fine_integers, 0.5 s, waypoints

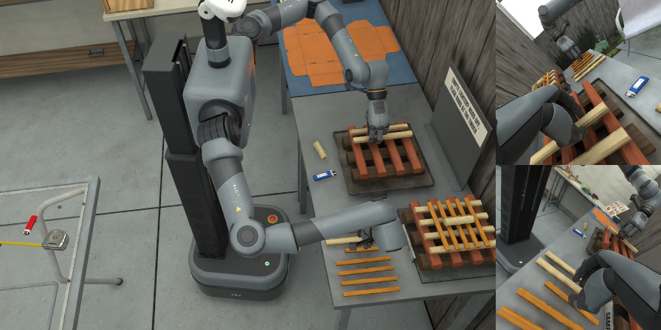R 497 -327 894, 0 0 -100, -21 98 0, 22, tips 17 27 124, 25 66 125, 6 66 124, -13 40 66. L 524 46 943, 2 0 -100, -21 98 0, 13, tips 17 -31 123, 25 -61 124, 6 -61 124, -14 -43 57. Base. Camera 350 -1026 2100, -16 61 -77, 99 14 -9
49680,-32658,89357,-3386,31219,-64,2232,1669,2717,12395,2525,6616,12471,560,6581,12431,-1309,3997,6618,52438,4599,94290,-3324,31081,-5,1348,1684,-3148,12319,2482,-6150,12443,560,-6142,12421,-1355,-4275,5655,0,0,0

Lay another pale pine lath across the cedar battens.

47974,-25645,86840,-3382,31215,-62,2251,1661,2731,12395,2530,6569,12473,560,6589,12429,-1315,3996,6628,52504,4620,92801,-3339,31159,14,1530,1707,-3014,12333,2484,-6267,12451,560,-6286,12403,-1343,-4267,5655,1,2,1
